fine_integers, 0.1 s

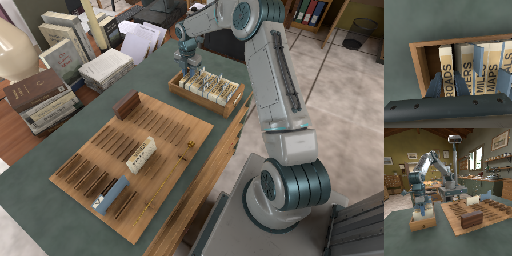R 566 -368 68, 0 0 -100, -100 4 0, 27. Base. Camera 156 260 697, 32 -50 -81, -86 -52 -2
56562,-36783,6846,-21809,22600,12,2650,0,0,0

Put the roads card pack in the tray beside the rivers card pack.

56578,-36802,6729,-21809,22589,13,3479,4,-1,1
